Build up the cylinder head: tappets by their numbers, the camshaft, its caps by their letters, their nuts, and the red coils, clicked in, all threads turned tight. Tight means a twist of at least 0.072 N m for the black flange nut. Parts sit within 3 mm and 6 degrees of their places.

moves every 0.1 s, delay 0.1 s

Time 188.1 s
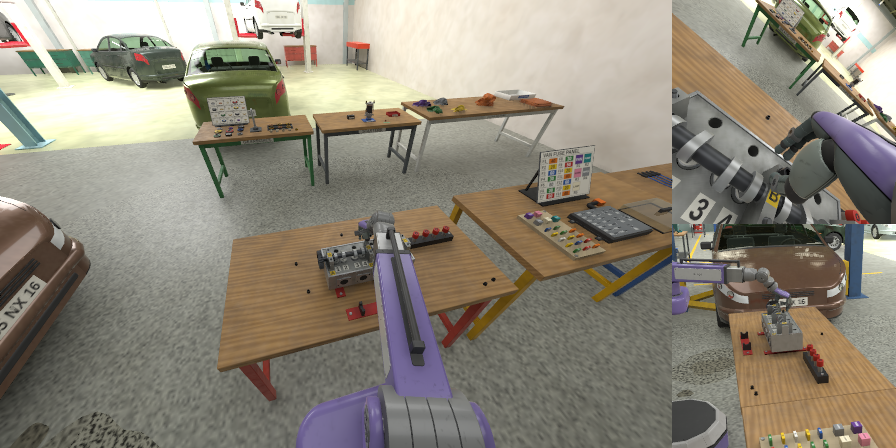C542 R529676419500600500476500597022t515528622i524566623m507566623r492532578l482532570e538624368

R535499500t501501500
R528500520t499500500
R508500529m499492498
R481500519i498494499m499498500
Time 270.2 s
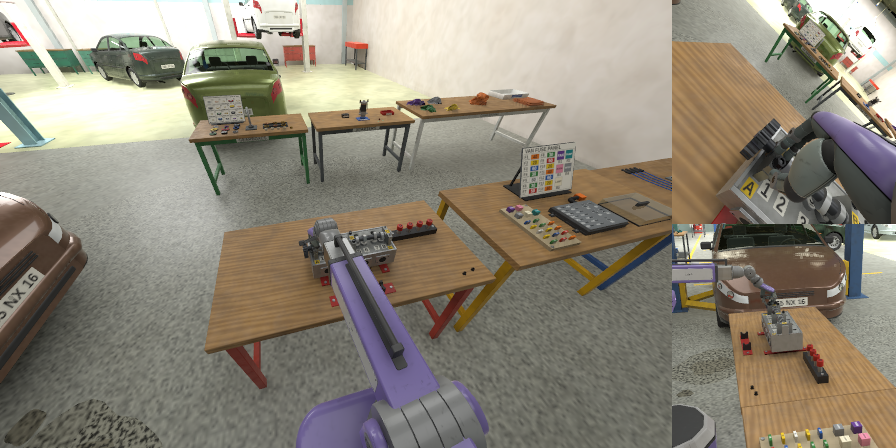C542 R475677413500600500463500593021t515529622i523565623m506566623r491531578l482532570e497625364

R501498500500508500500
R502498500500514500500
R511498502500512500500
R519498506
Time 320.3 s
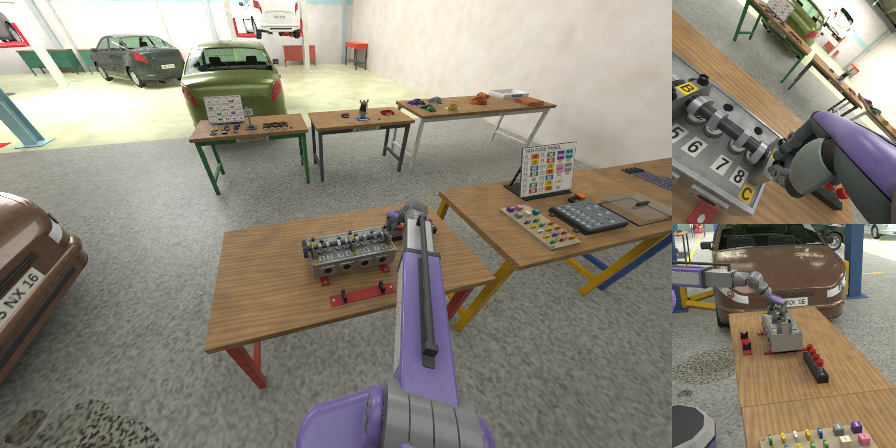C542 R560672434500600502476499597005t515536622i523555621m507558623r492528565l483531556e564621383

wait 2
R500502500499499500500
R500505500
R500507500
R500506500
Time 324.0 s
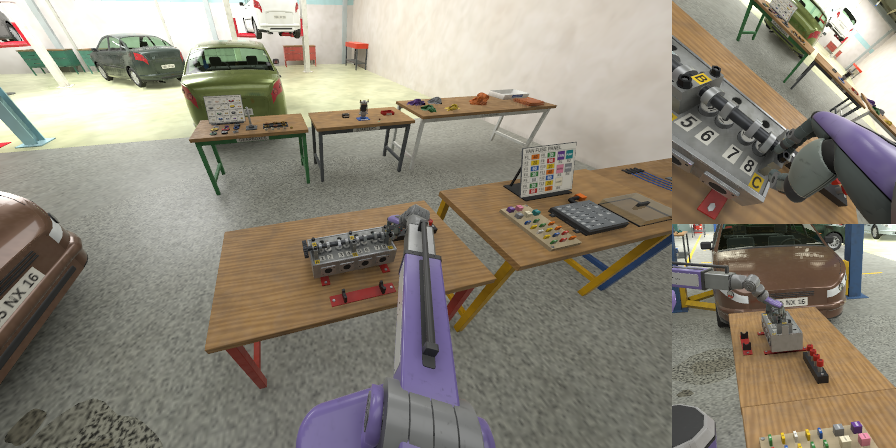C542 R564676432500600500475500597027t515529622i526572624m507569623r491531579l482532570e569624383

R481500519i498494499m500498500
R466499499i499498499
R475499478
R495499469t507505499i500501500
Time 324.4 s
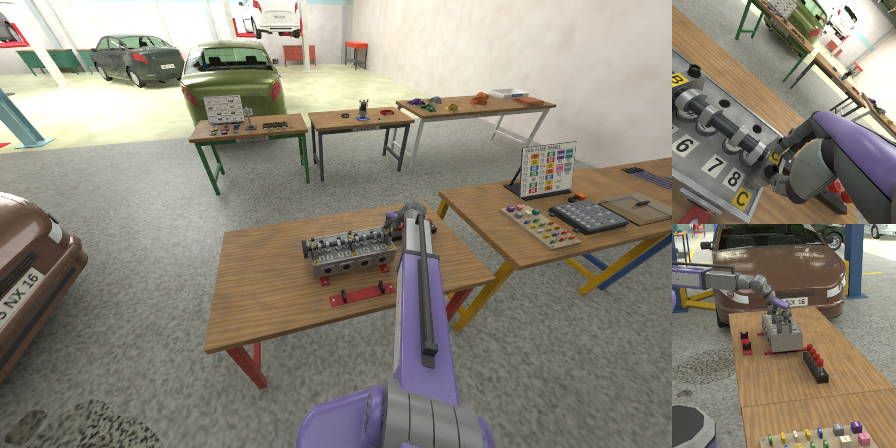C542 R557676436500600500475500597026t511524623i523565623m506566623r491531579l482532570e560624384

R522499480
R535499500
R527500520m498492498
R507500529m499491497
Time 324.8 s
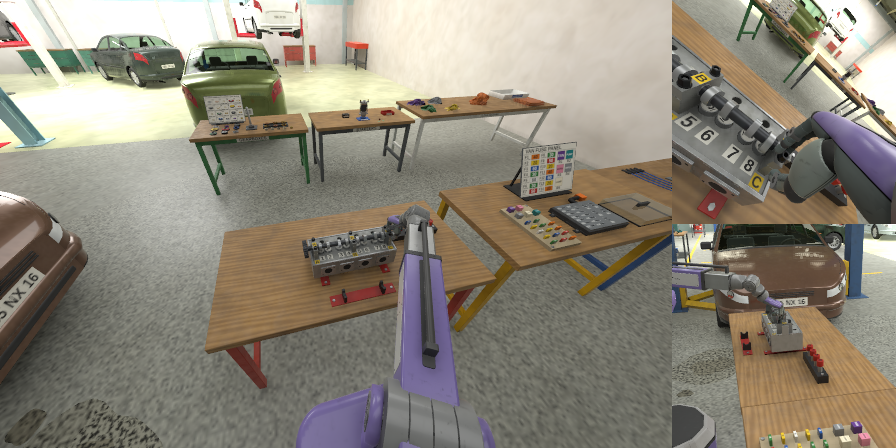C542 R564676432500600500475500597026t515529622i526573624m507569624r491531579l482532570e569624382

R481500519i499494499m500498499
R466499499i500499500m500501500
R476499478
R495499470
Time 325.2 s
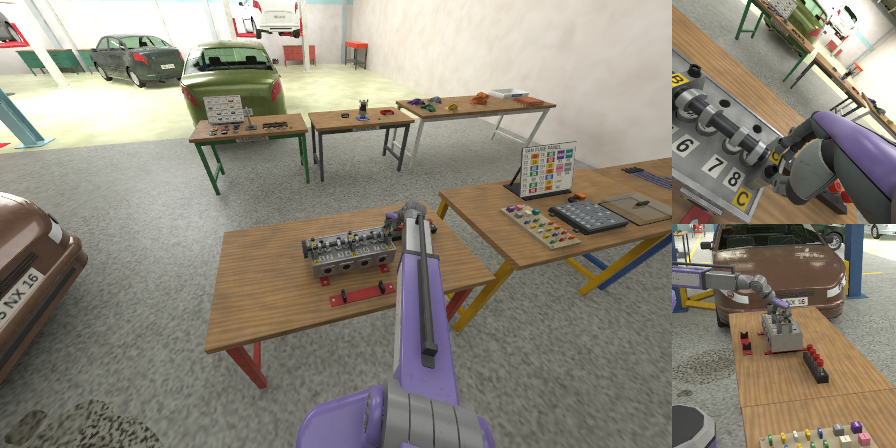C542 R556676436500600500475500597026t511524622i524566623m506566622r491531579l482532570e560624384

R522499480
R535499499
R527500520m499492498
R507500529m499492498
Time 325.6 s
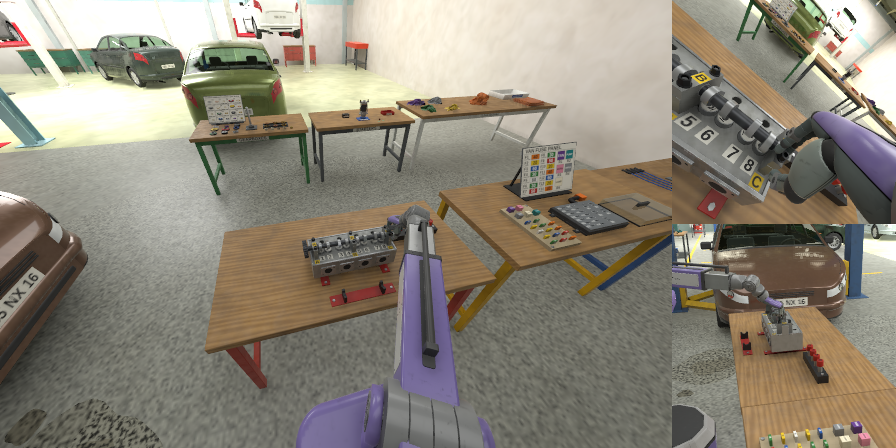C542 R562676431500600500475500597027t515529622i526570624m507572624r491531579l482532570e567624380

R481500519i498494499m500498499
R466499499
R475499478i500499500m500501501
R495499469t507505500i500501500m500501501
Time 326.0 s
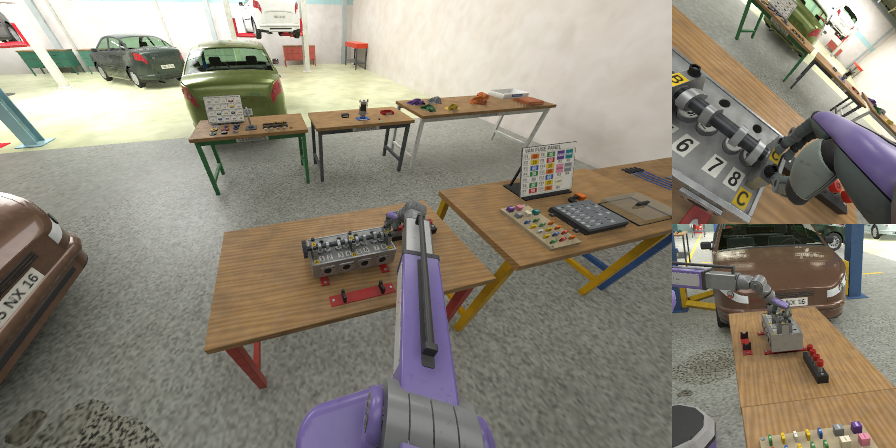C542 R557676436500600500475500597026t511524622i523565623m506565622r491531579l482532570e560624384

R522500480
R535499500
R528500520m499492498
R508500529m499492498
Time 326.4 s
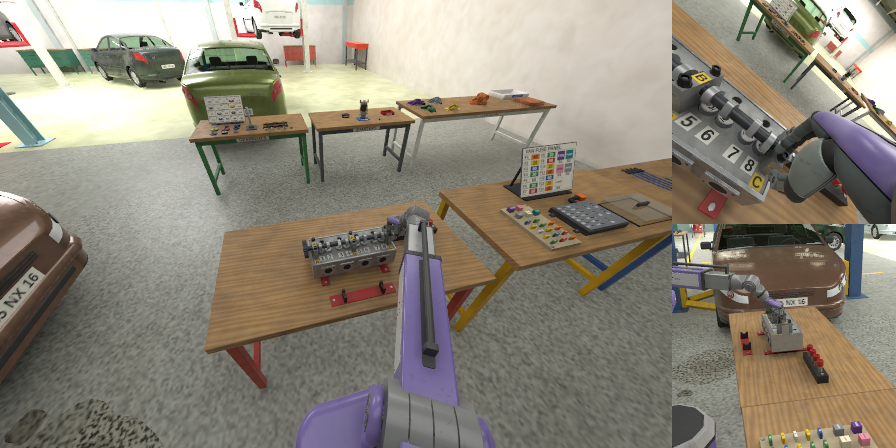C542 R562676431500600500475500597027t515529622i525570623m507573625r491531579l482532570e567624380

R480500519i499494499m500498499
R465499500i500498500
R476499478m500501500
R495499469i500501500
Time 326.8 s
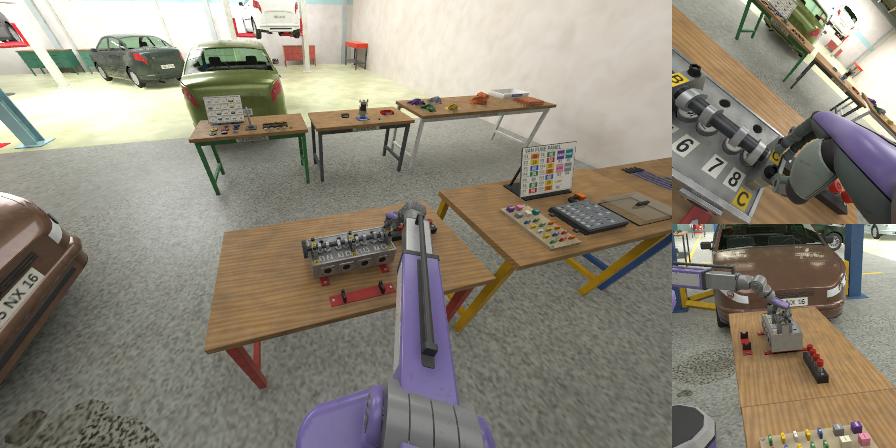C542 R557676436500600500475500597026t510524623i524565623m506566623r491531579l482532570e560624384

R522499480
R534499500
R527500520m499492498
R507500529i498496500m499492498
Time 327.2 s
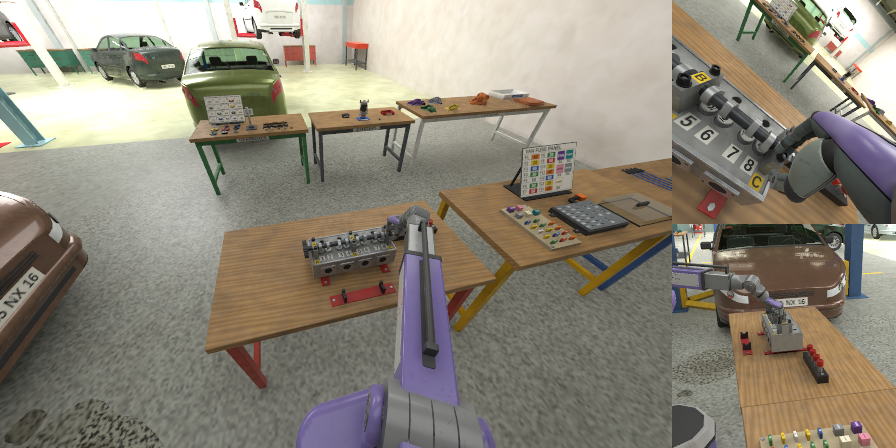C542 R562676431500600500475500597027t515529622i525570623m507572624r491531579l482532570e567624380

R481500519i499495500m500498500
R466499499
R476499477
R494499469m500501500
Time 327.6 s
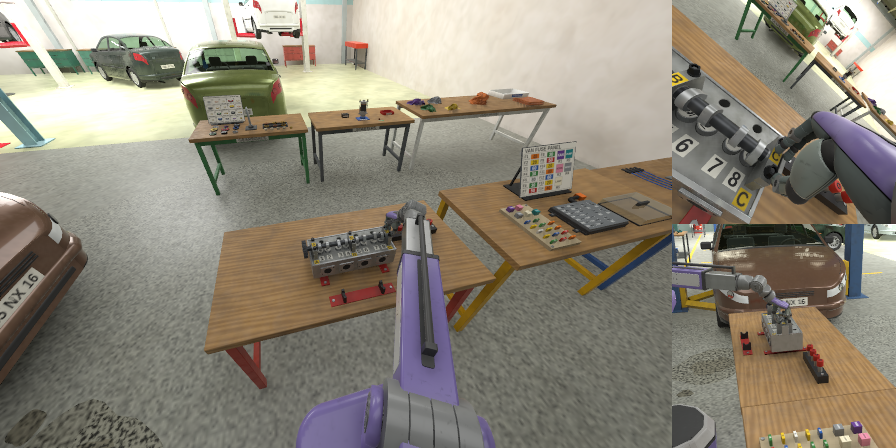C542 R557676436500600500475500597027t509524623i524566623m506565623r491531579l482532570e560625384

R521499480
R535499500
R528500520m499492498
R508500529i498497499m499492498
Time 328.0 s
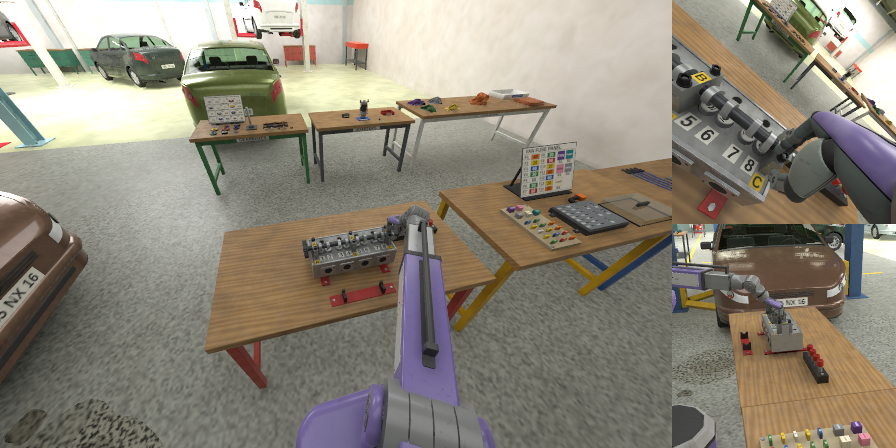C542 R564676432500600500475500597027t515529622i526572624m506569624r491531579l482532570e569625383

R481500519i498495499m500498500
R467499501500499500500i500499500
R482499488500492500500m500501500
R503500485500483500500
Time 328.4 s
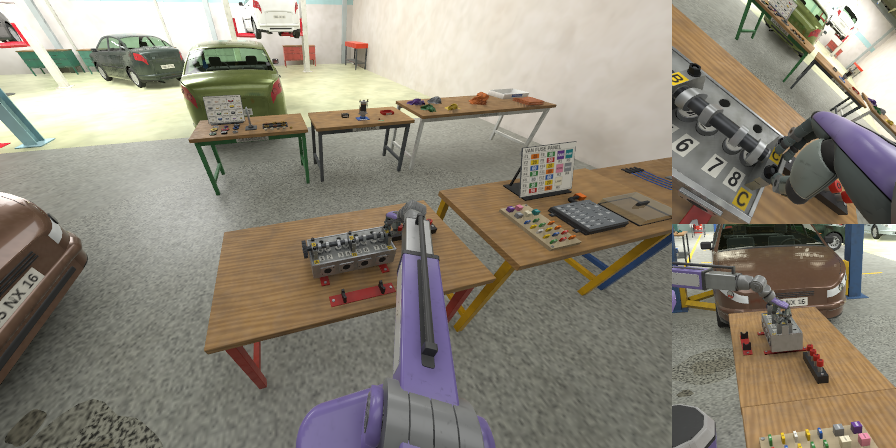C542 R557676437500600500474500596027t507523622i524566623m506566623r491531579l482532570e562625386

R512500490500467500500t506505499
R508499495500456500500t501502500
R503498500501465501500
Rt499500500
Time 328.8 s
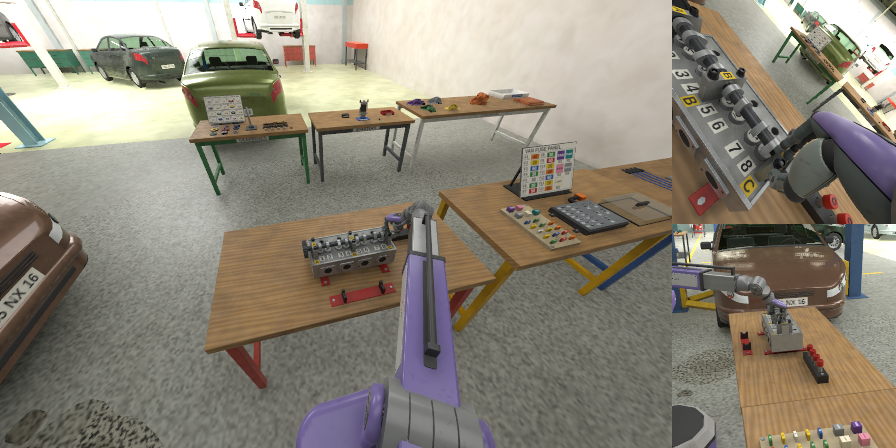C542 R560676434501600500439500579021t516529622i524566623m506566623r491531579l482532570e572625390

R500499499
R500500499499500500500
hold
hold
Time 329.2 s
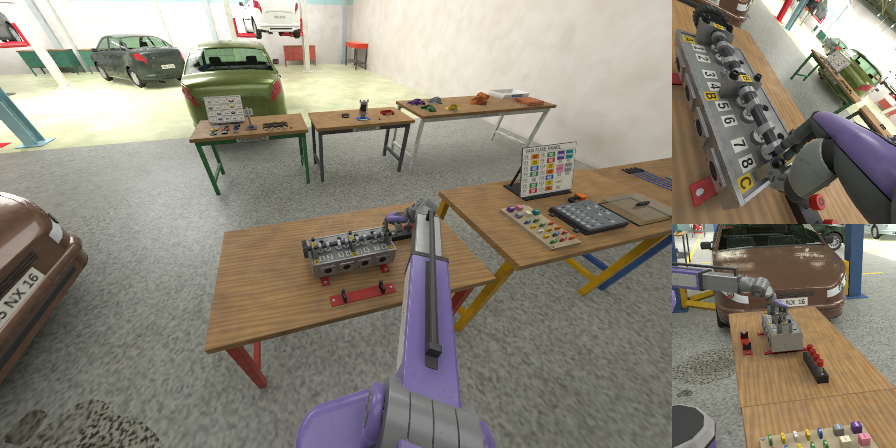C542 R560676434500600500429500570021t515529622i524566623m506566623r491531579l482532570e575625393

R500499499500501500500t500504500i500494499m500497500
R500499499500502500500t500505500i500493499m500496500
R500499499500502500500m500496500
R500499499500503500500t499505500i500496499m500495500
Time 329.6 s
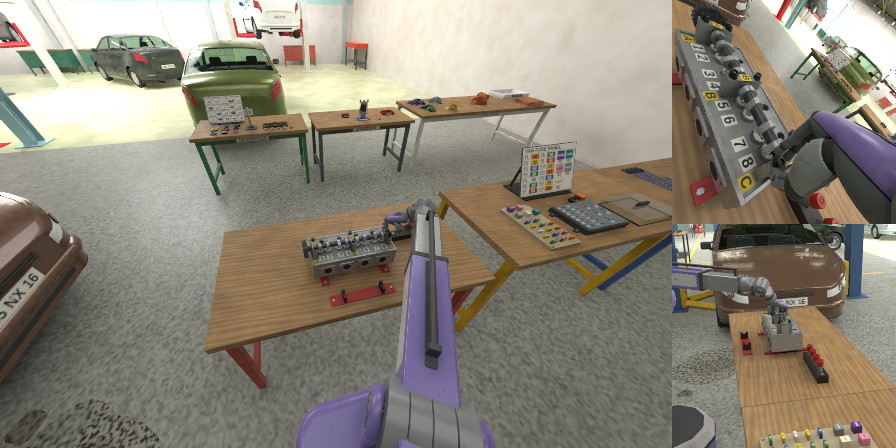C542 R560677434500600500430500571015t516532622i524561623m506564623r491531579l482532570e575625392

Ri500497499m500496500
R500499499500503500500t500504500m500495500
R500499500500504500500t501504498i499499500m500498499r500500499
R500499499501506500500t502514494i498494499m500493497r500499496l501500498
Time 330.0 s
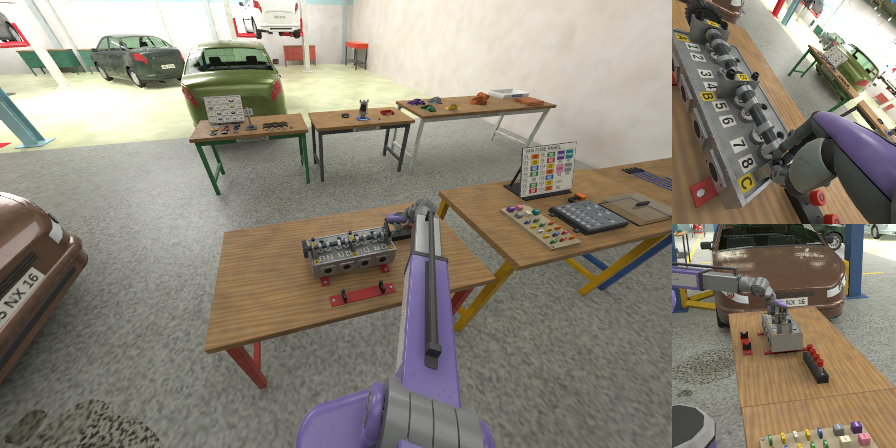C542 R560676434500600500433500574008t515536622i524558622m506560623r491531579l482532570e574625391

R500499499501510500500t503523489i498489497m499489494l501499496
R500499499500516500500t503524488i498488496m499488494r500499496l502499496
R500499500500521500500t502521490r500499496l502499496
R501498500500524500500t501516494i498493498m500490496r500499496l502500496
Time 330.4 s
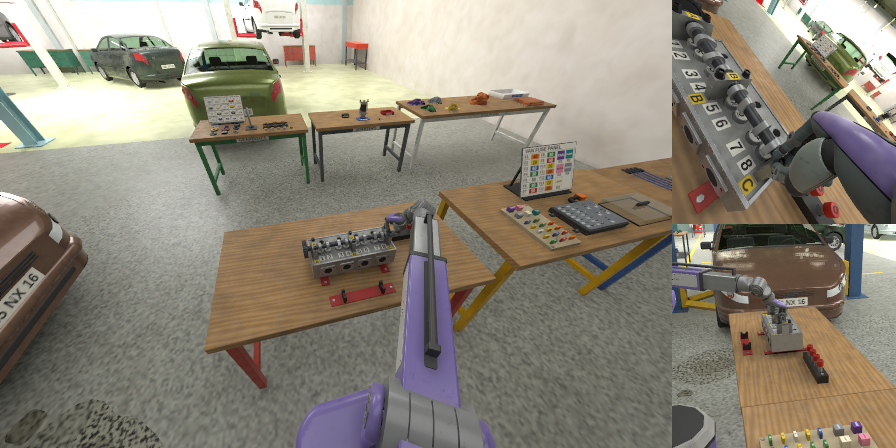C542 R560677434500600500446500584003t516539621i524555621m505559623r492531575l483531566e570625387

R501498500500525500500t501517493m500489495r500499496l501499496
R501499499500525500500t502516493i499494498r500499496l501499496
R501499499500525499500t502516493i499495498r500499496l500499496
R501499499500526499500r500499496
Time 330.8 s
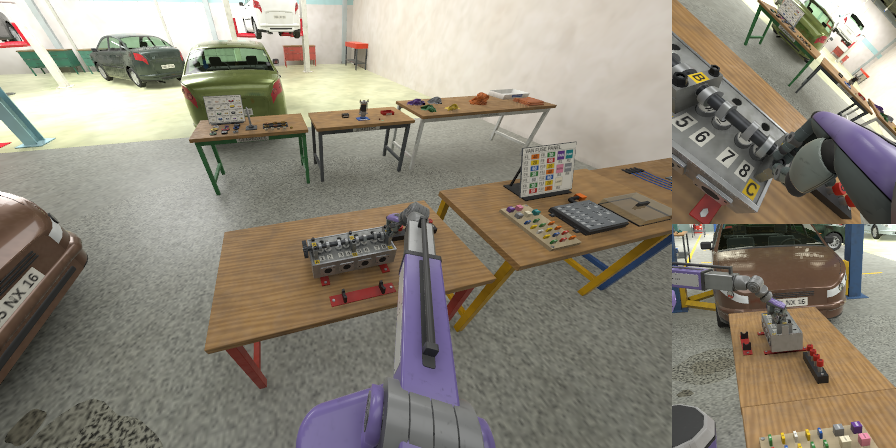C542 R560676434499600500478500597003t514538621i524554621m506560623r492529571l484530561e563625383

R501499500501526500500t503514495i498496499m500490496r500499496
R501499500501525500500t504513495r500499496l500501499
R501499500500525500500r500500496l500501499
R501499499500525500500t506513495i499498499
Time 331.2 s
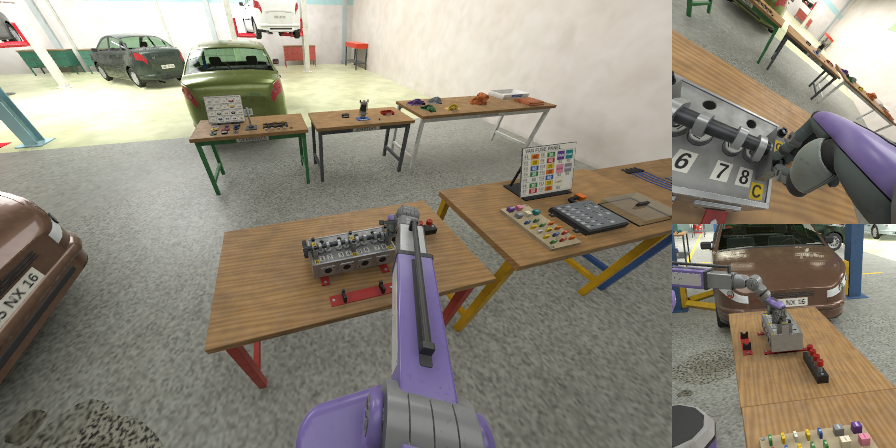C542 R560676434500600501513500599003t512539621i523554621m506559623r492528567l483530558e555625381

R502499499500526500500t507512495m499491496r500500497l500501499
R502499499500525500500t508511496i499500500m499492496r500500497
R503499499499525500500t508509497i500501500
R503499499499525500500r500501498
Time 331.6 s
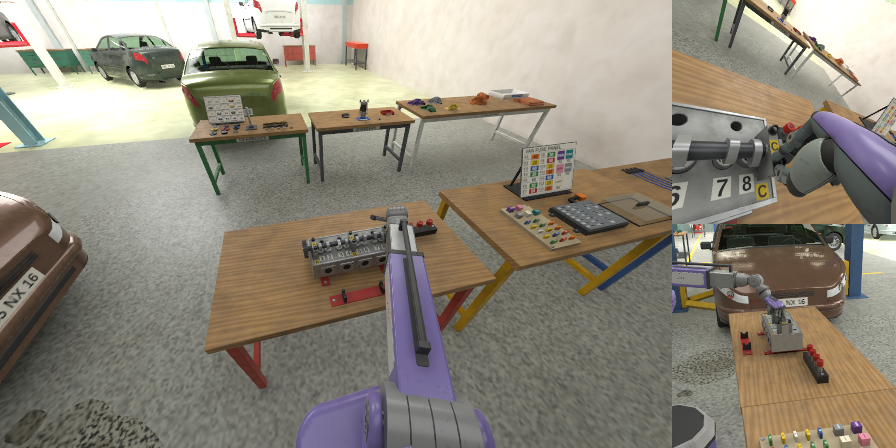C542 R560676434500600501542499591003t511539621i523553621m506560623r492528565l483531556e549625381

R501499499500494500500t505508497m500490496
Rt500507498i500503501m500489496
hold
Rt498506498i500501500m499491496
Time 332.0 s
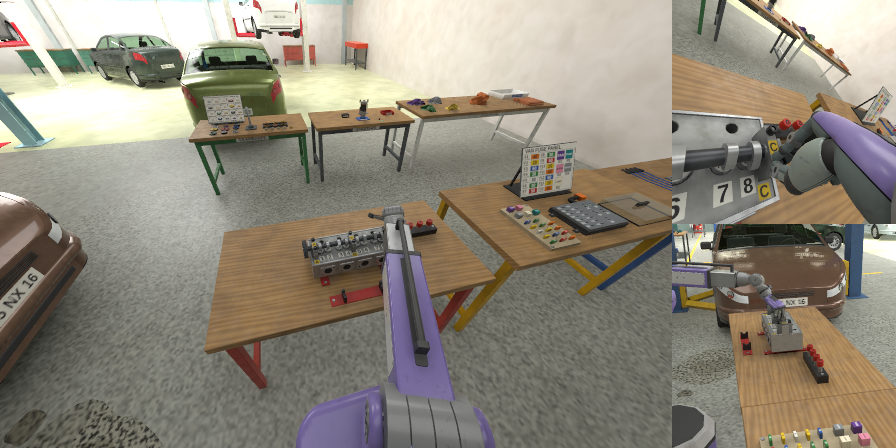C542 R559676434500600501545499589002t518540621i523553621m506561623r492529564l483531556e547625382

hold
Rt499504498m500494497
R502499498500498500500t500501500i500500501m501499500r500500499
R502499498500497500500t500499500m501500500r500499500
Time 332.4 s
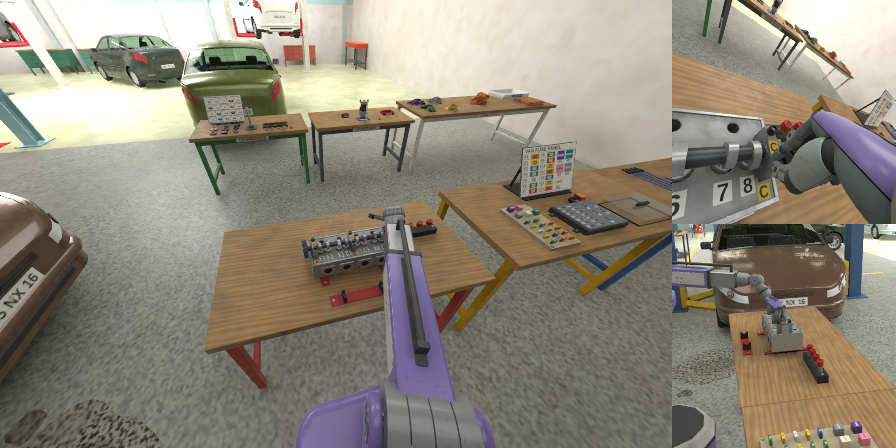C542 R559676434500600501544499590002t518540621i523553620m506561623r492529564l483531556e548625382

R502499499500496500500i500501500m500501500r499500500
R502499499500492500500t500499500i500502501r500501500
R502499499500481500500t500499500m500501500r500501500
R501500498499469500500t499496500i500506502m500504500
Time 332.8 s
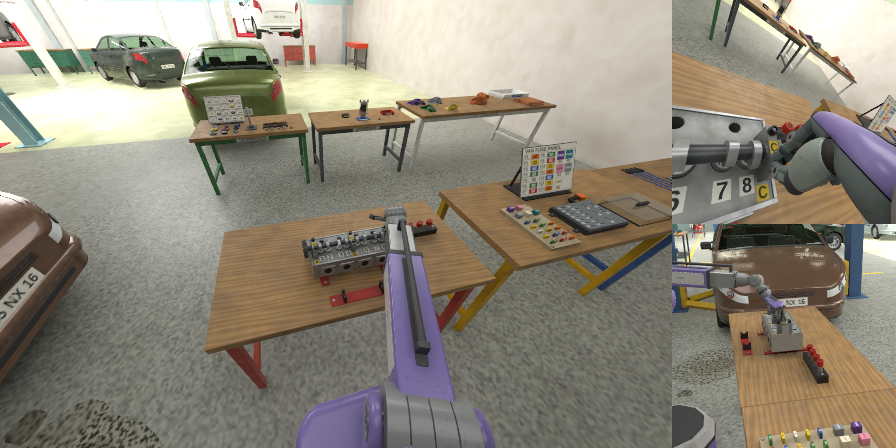C542 R560676434500600502539499592004t518538622i523554621m507562624r492529564l483531556e549625381

R501500498499460500500t498491500i500512502m500507499r500500503l500499504
R501499499500455500500t497489500i500514502l500500509
R501499500501454500500t498494500i500509501m500502499r499501510l499501510
R501499500501454500500t498498500i500502500m500499500l500501506
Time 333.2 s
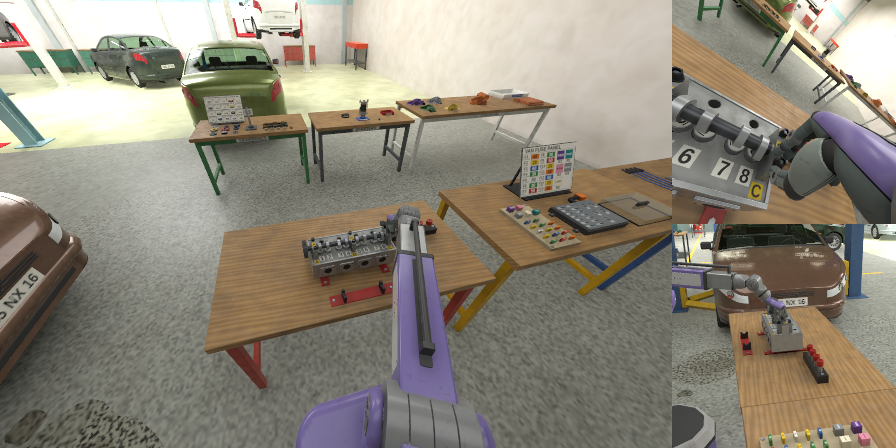C542 R560676434500600501483500599023t517529622i524567623m507569623r492529568l483531561e564625383

R500499500500454501500m500497500r499501507l500501504
R500499499500459501500l500501502
R502499499499474501500i500499500m500499500r500501503l500501502
R502499499l500501504
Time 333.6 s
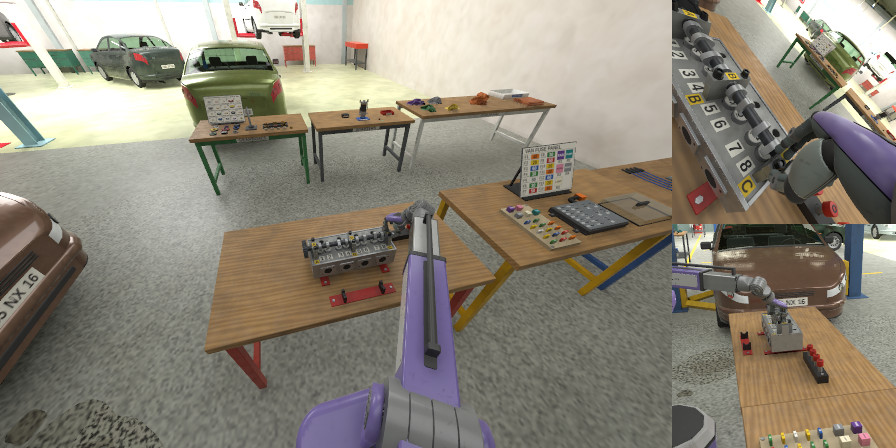C542 R560677434500600501433499574023t515529622i524567623m507566623r491530576l482532567e574625392

R502499499
Rl500500503
Rl500500501
Rl500500501
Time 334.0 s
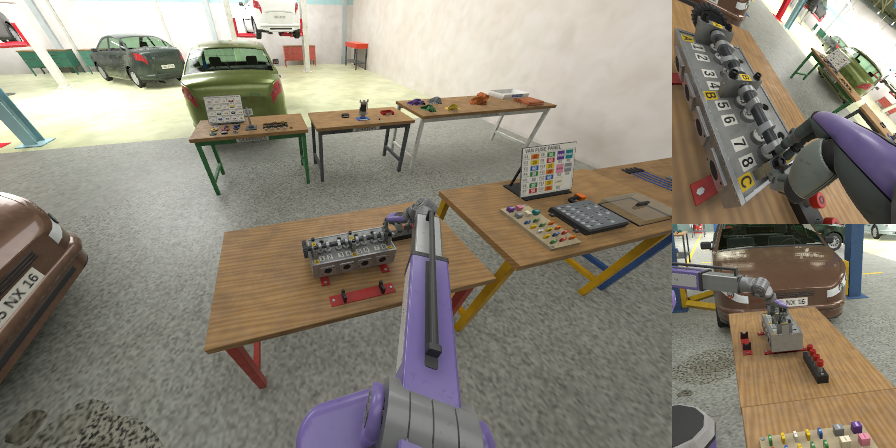C542 R560677434500600500430500571022t515529622i524566623m507566623r491531578l482533570e575625392

Ri500498500
Rt500504500i500494499m500496500
R500499499500501500500i500493499
R500499499500502500500t500504500m500495500
R500499499500503500500t500504500m500495500
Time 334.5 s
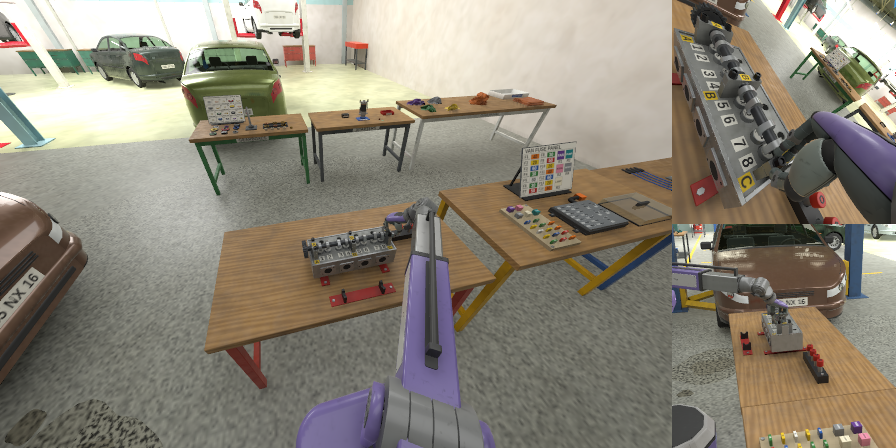C542 R560677434500600500430500572015t515532622i524561622m507563623r491531578l482532570e575625392

Rt500504500i500501500m500495500
R500499499500502500500t500504500m499500500
R500499499500503500500t500504500m500501499
R500499499500505500500t500501500i500498500m500497499
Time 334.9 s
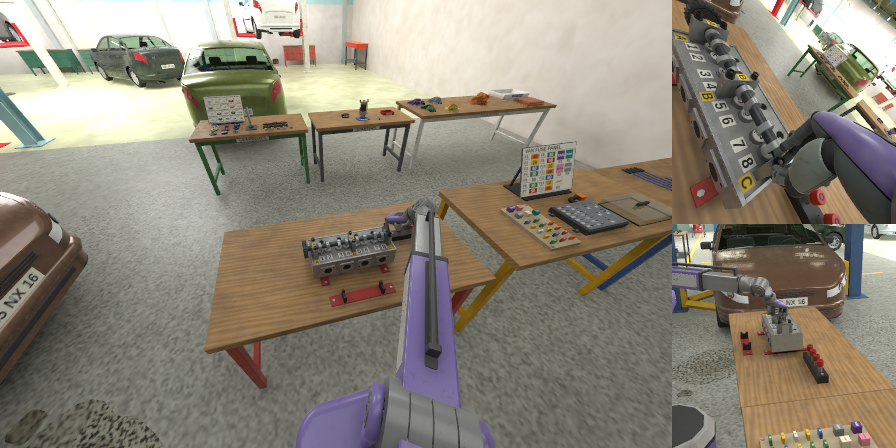C542 R560676434500600500433500574010t515536622i524561623m506561623r491531578l482532570e574625391

R500499499500509500500t501508497i499494499m500492498r500499497l501499498
R500499499500515500500t501510495i499493498m499491497r500499496l502499496
R500499499500520500500t501511495r500499496
R500499499500523500500t501513494i499494498m499491496r500499496l502499496
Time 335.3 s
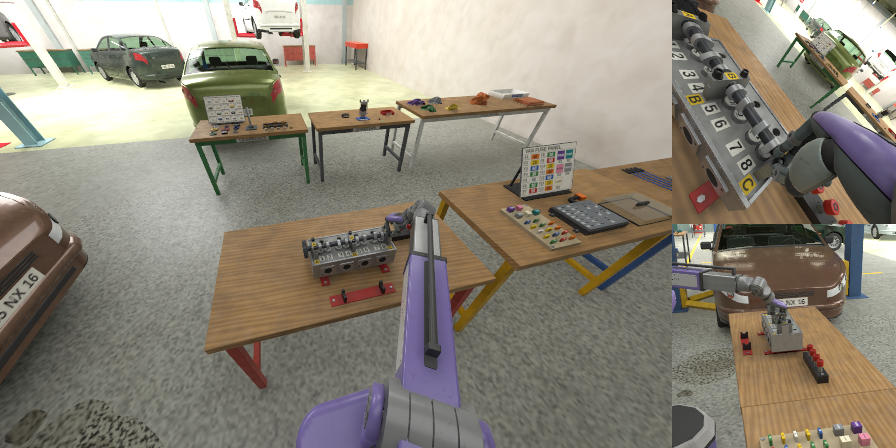C542 R560677434499600500445500583006t516538621i523558622m506560623r492530576l483531568e572625389

R500499499500525500500t501514494i499493498m500490495r500499496l501499496
R501499499501525500500t502515494m500489495r500499496l501499496
R501499499501525499500t502514494r500499496l501499496
R501499499500525499500t503516493i498494498m499487494r500499496l501500496
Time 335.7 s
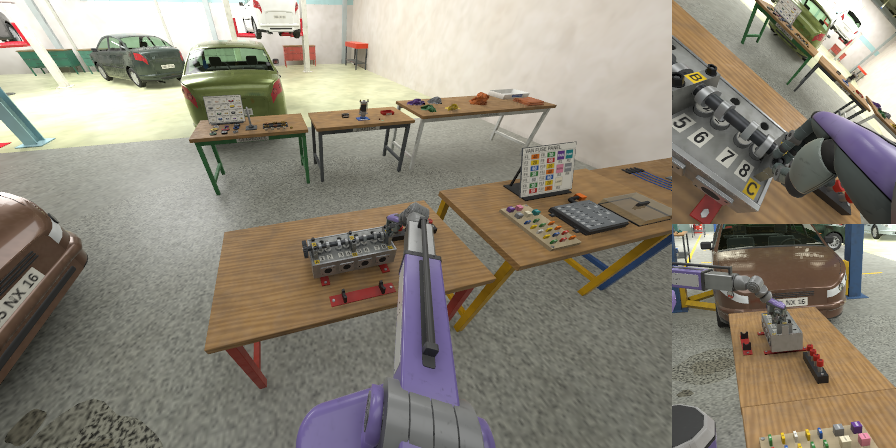C542 R560677434499600500480500598004t515539621i524557622m506560623r492529572l484530562e564625383

R501499499500525500500t503514494i498495498r500499496
R501498500500525500500t503514494i498493498m499488495r500499496
R501499500500526500500t504516493i498492498m499488495r500499496l500500498
R501499500500526500500t506519492i498491498m499486494r500500496
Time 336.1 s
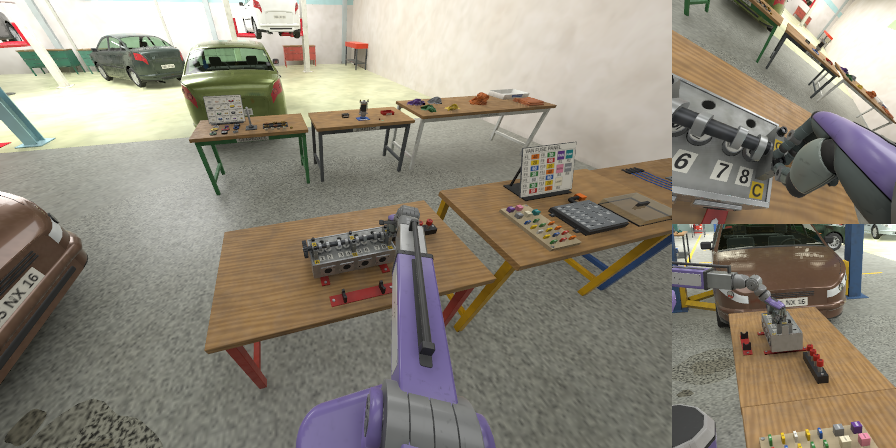C542 R560677434499600500515500599002t512539620i524555621m505558623r492528568l484530558e556625381

R502499499500521500500t507522490i498491497m500485493l500501499
R502499499500514500500t508520491i498493498m500486493
R502499499500510500500t509517493i498496499m500488494r500500497l500501500
R502499499499509500500t509512495i498499499m499489495
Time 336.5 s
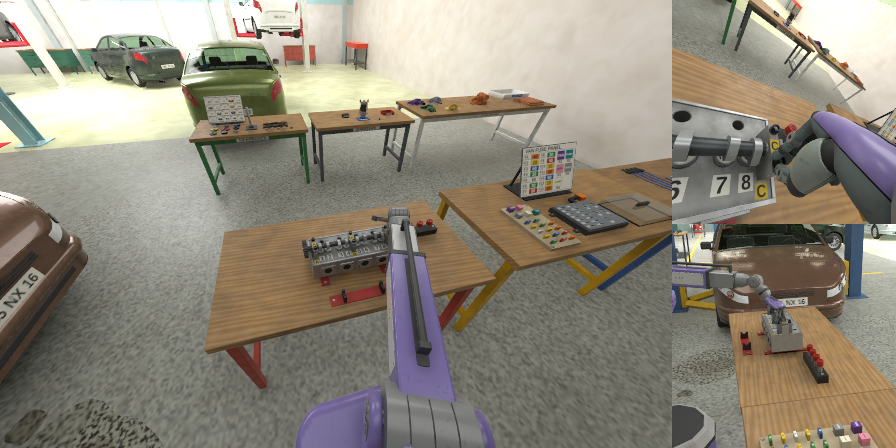C542 R560677434499600501536500593001t511540620i524554621m505558623r492528565l483531557e550625381

R501499499500497500500t510511496m500490496r500501497
hold
Rm500489495
hold
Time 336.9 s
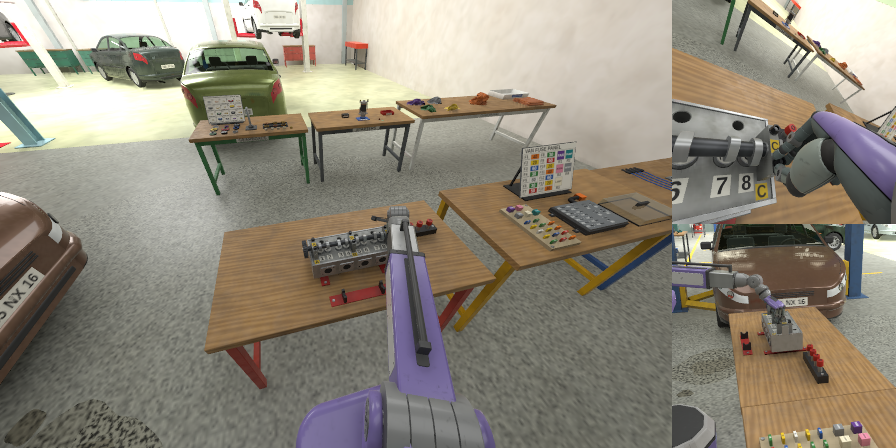C542 R560677434499600501534499594003t512539621i523555621m505559623r492529564l483531556e551625381

hold
R502499499500499500500t505507498i499499500m500494498r500500499
R502499499500498500500t500501500i500499500m500499500r499500500l501500500
R502499499500497500500t500499500i500501500m500501500r499500500l501500500
R502499499500493501500r500500499l499500500
R502499499499479500500t501499499i500502500m500501499r500500499l500500501
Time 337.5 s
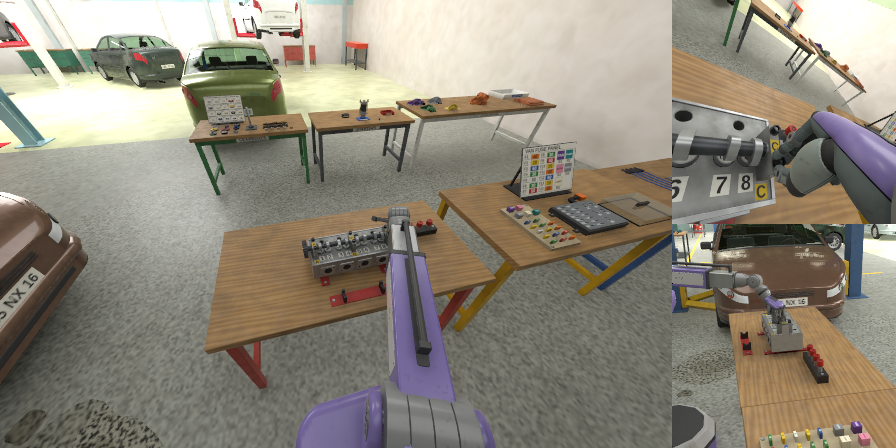C542 R560676434500600501531499595005t511538621i524555621m506560624r492529564l483531556e551625381

R502499499499464500500m500501500l500500501
R501499499500453500500t500496500i500505501m499505500l501500500
R501499499501447501500t501492501i499511502m500508500r500500505l500500502
R501499500501444501500t502493501i500512501m500507499r499501509l500500505
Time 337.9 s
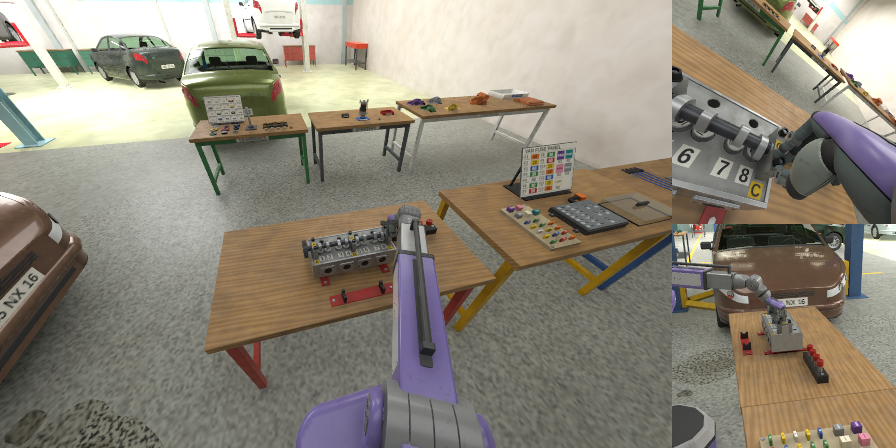C542 R560677434500600500481500598011t512535621i524559622m505564624r492529564l483531556e565625383

R501499500501448501500i499506500m501502499r499501509l500500507
R501498501500465500500r499502509l500500510
R500498500499484500500t501499500i500498499m501498500l500501509
R500498499r500501504
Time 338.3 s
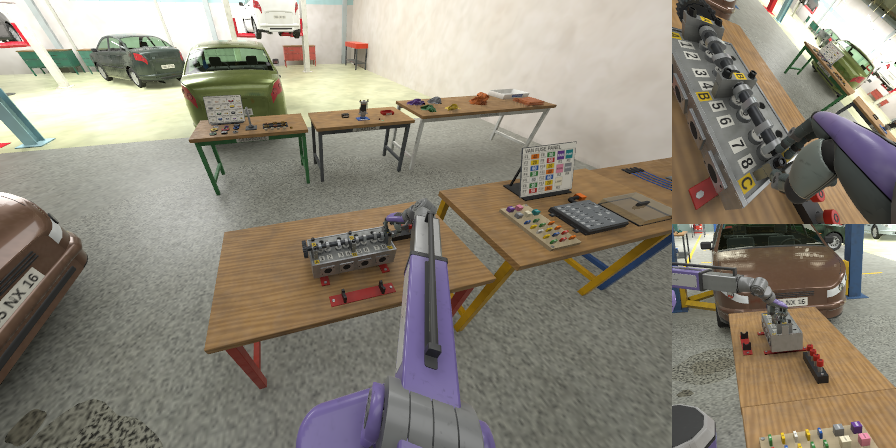C542 R560677434500600500431500572023t514529621i523567623m506567623r491530575l482531565e574625392

Rm500499500r500501502
Rl500501502
hold
hold
R500491500l500500501
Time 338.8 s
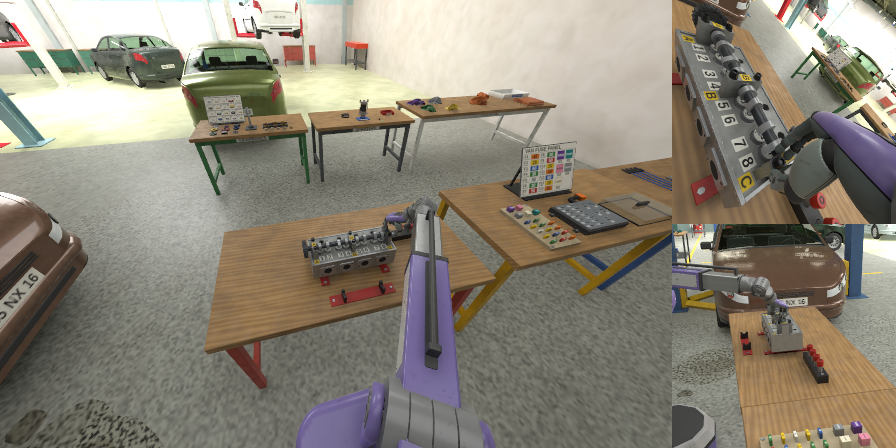C542 R560676434500600499430500571022t515529621i524566623m506566623r491532579l482532570e575625393

R500485500501500500500
R498485505
R496491512
R494495523
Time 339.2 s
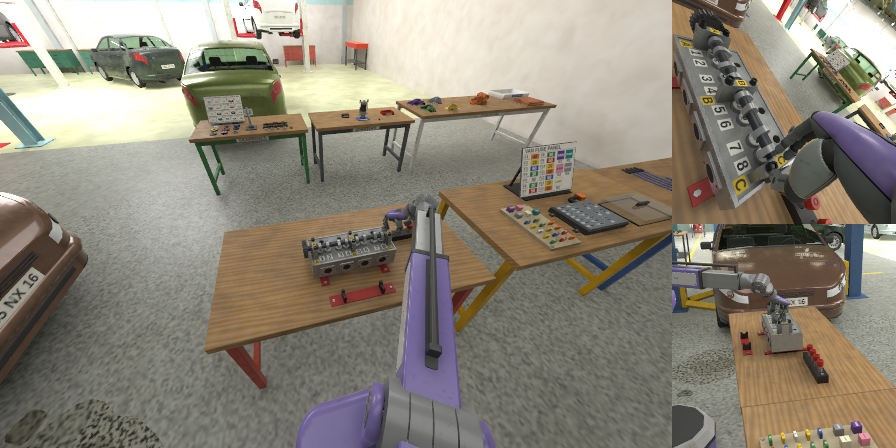C542 R560672436500600500430500571022t515529621i524566623m506566623r491532579l482532570e574621395

R493498529
R493501526
R495504518
R498507508
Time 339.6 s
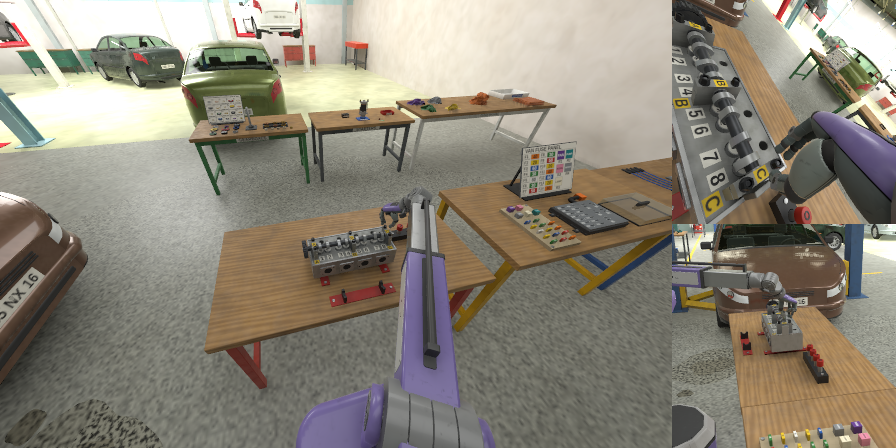C542 R557672446500600500429500571022t515529621i524566623m506566623r491532579l482532570e573621405

R499509502
R500509499
R500508499
hold
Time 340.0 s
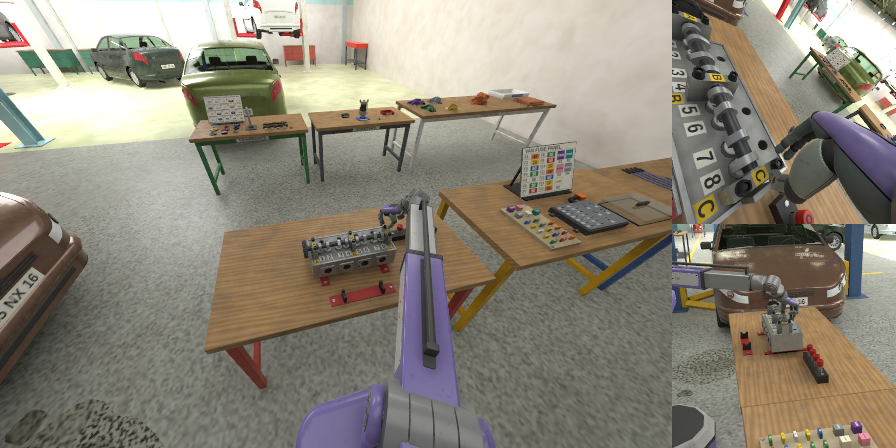C542 R557676447500600500429500571022t515529621i524566623m506566623r491532579l482532570e573624405

hold
hold
R500499499500501500500i500501500m500498500
R500499499500502500500t500504500i500497500m500495500
R500499499500503500500
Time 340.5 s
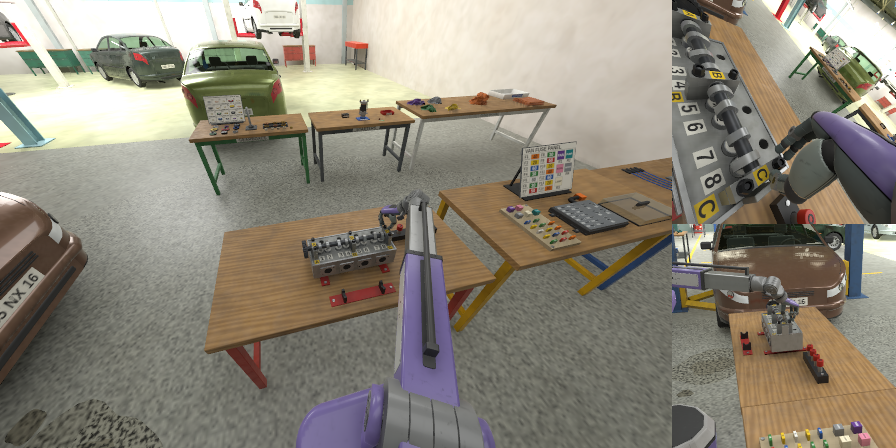C542 R557676447500600500430500572022t515529621i524567623m506565623r491532579l482532570e572625405

Rm500495500
R500499499500502500500t500503500i500497500m500495500
R500499499500503500500t500503501i500497500m500495500
R500499499500504500500t500503501i500497500m500499500
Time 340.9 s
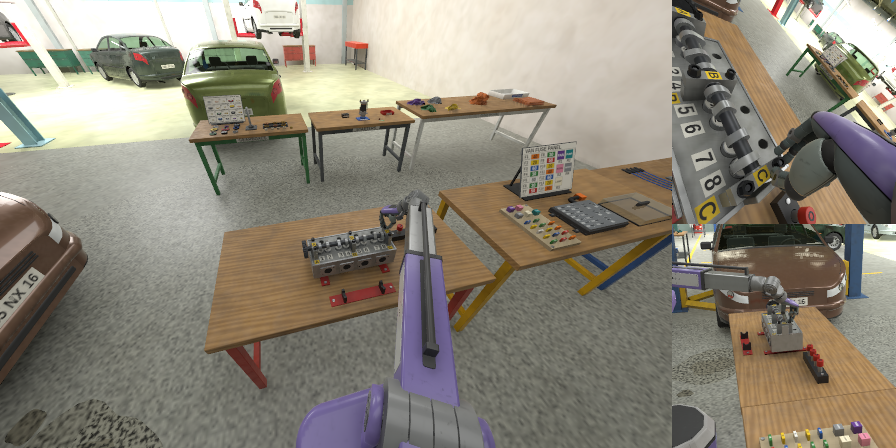C542 R557676447500600500433500574013t515533621i524563623m506560623r491532579l482532570e572625405

R500499499500505500500t500504500i500497499
R500499499500511500500t500504500i500496499m500500499
R500499499501517500500t501505498i500498500m500495498r500500499
R500499499501521500500t502515494i499495499m499489496r500499496l501500498
